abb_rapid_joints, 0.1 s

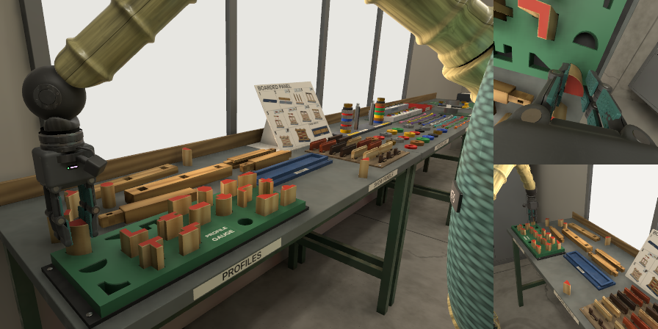R joints 131 -14 26 83 -15 -48 57, 784 141 71, 0 0 -100, 34 94 0, 31. Torso joints 550. Base. Camera 300 518 354, 37 -88 -29, -92 -39 1
MoveAbsJ [130.6,-13.8,25.8,82.6,-14.8,-48.3,56.6], vmax, fine, tool0;
g_MoveTo 30.6;
Set_torso [550.5];
Set_base [0.0,0.0,0.0];

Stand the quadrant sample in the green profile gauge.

MoveAbsJ [129.9,-14.2,25.3,82.6,-14.8,-47.5,56.7], vmax, fine, tool0;
g_MoveTo 21.0;
